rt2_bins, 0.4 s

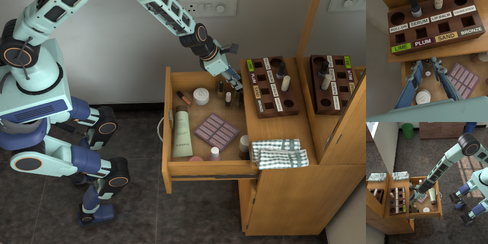R 664 -117 771, 51 -10 -86, -18 -98 1, 28. Base. Camera 281 -912 1817, 12 55 -83, 95 -30 -6

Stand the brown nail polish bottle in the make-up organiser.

0 119 129 112 127 128 135 203 128 128 128
